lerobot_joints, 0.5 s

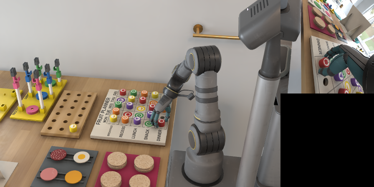R joints 67 10 -4 124 37 68 -136, 235 -223 37, 0 0 -100, 71 70 0, 40, tips 12 13 104, 20 66 105, 5 66 105. Torso joints 506. Base. Camera 119 970 984, 14 -82 -56, -99 -16 -1
{"j1.pos": 66.7, "j2.pos": 10.1, "j3.pos": -3.8, "j4.pos": 124.4, "j5.pos": 36.6, "j6.pos": 67.9, "j7.pos": -136.1, "grip.pos": 50, "thumb_x.pos": 12.0, "thumb_y.pos": 12.8, "thumb_z.pos": 104.3, "index_x.pos": 19.9, "index_y.pos": 65.5, "index_z.pos": 105.1, "middle_x.pos": 4.8, "middle_y.pos": 66.0, "middle_z.pos": 105.4, "t1.pos": 506.3, "forward.pos": 0.0, "left.pos": 0.0, "turn_left.pos": 0.0}

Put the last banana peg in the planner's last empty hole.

{"j1.pos": 62.0, "j2.pos": 5.7, "j3.pos": -0.7, "j4.pos": 119.9, "j5.pos": 37.1, "j6.pos": 71.4, "j7.pos": -125.4, "grip.pos": 50, "thumb_x.pos": 12.1, "thumb_y.pos": 12.4, "thumb_z.pos": 104.3, "index_x.pos": 19.9, "index_y.pos": 65.6, "index_z.pos": 105.1, "middle_x.pos": 5.8, "middle_y.pos": 66.0, "middle_z.pos": 105.4, "t1.pos": 506.3, "forward.pos": 0.0, "left.pos": 0.1, "turn_left.pos": 0.0}
